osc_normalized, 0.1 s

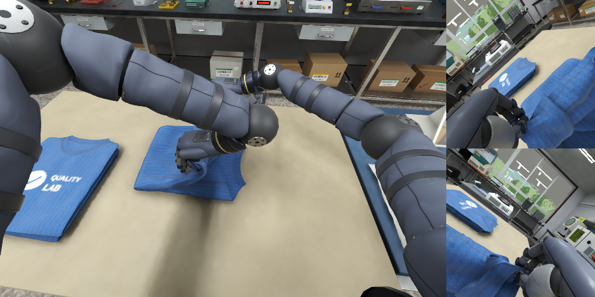R 659 -26 146, 13 46 -88, 24 84 48, 0, tips 18 51 119, 24 59 126, 4 55 125, -13 51 122, -28 52 109. L 442 26 147, 8 18 -98, -38 -90 -20, 0, tips 18 -53 118, 22 -63 127, 4 -56 125, -13 -50 122, -28 -52 109. Base. Head -7 49. Camera 128 -9 546, 66 -8 -75, -12 -99 0

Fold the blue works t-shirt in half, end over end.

[-0.010, -0.040, -0.055, -0.006, 0.001, 0.006, 1.00, 0.000, 0.000, 0.000, 0.000, 0.000, 0.000, 0.000, 0.000, 0.000, 0.000, 0.000, 0.000, 0.000, 0.000, 0.000, -0.012, -0.040, -0.053, 0.006, 0.002, -0.007, 1.00, 0.000, 0.000, 0.000, 0.000, 0.000, 0.000, 0.000, 0.000, 0.000, 0.000, 0.000, 0.000, 0.000, 0.000, 0.000, 0.000, 0.000, 0.000, 0.000, 0.000]
